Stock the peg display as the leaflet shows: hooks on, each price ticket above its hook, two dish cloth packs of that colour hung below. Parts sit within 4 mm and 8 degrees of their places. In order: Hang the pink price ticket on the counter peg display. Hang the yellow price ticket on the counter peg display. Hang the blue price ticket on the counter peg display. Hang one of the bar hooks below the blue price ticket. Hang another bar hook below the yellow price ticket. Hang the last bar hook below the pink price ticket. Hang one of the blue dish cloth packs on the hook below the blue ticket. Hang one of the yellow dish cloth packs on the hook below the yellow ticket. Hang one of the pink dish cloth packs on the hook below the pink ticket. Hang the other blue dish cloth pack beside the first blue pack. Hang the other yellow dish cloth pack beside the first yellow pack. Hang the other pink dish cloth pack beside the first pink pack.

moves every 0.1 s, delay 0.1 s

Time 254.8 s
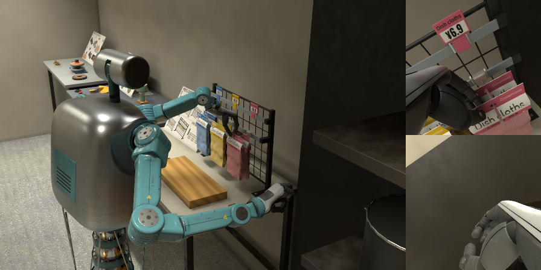C522 R572689563571557540550418528006t518532607i518562608m506543574e461675508 L535686711518597481416505446007t516464624i522444626m505441625e437667715

Lm500499500
Li499498500
hold
Lm499499501
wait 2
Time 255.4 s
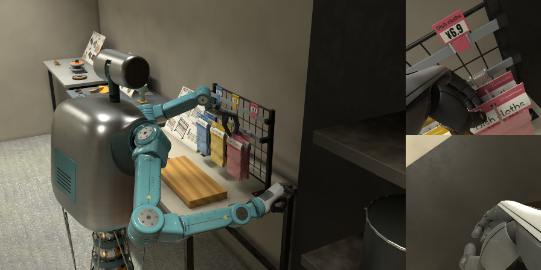C522 R572689563571557540550418528006t518532607i518562608m506543574e461675508 L535686711518597481416505446012t516466624i521439626m504439625e437667715

L500490500e501491503
L498480499t499504501i500497500m500497500
L489476495t499509501i500492500m500492500
L478478489t499514500i500486500m500487500
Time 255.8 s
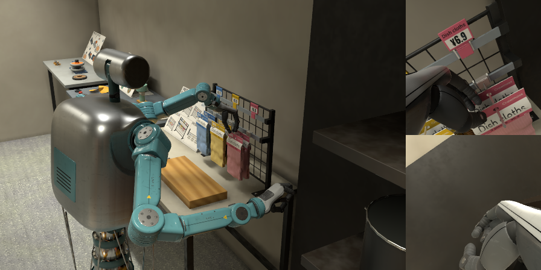C522 R572689563571557540550418528006t518532607i518562608m506543574e461675508 L534681711518597481416505446015t515468624i521438625m504438626e438665716

L469481484t500517500i500483500m500485500
L463485481t500517500i500484500m500484500
L460487480
L460488479
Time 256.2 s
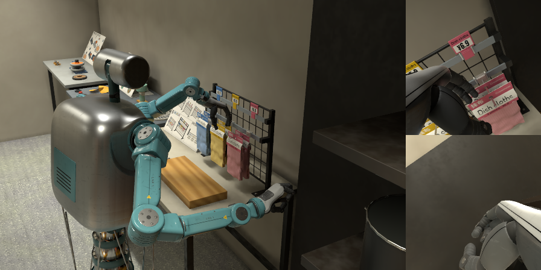C522 R572689563571557541550418528006t518532607i518562608m506543574e461675508 L520673704519596482416506446052t515487625i521419626m504420626e433666720

L460489479
L462492480i500499500
L475495487
hold
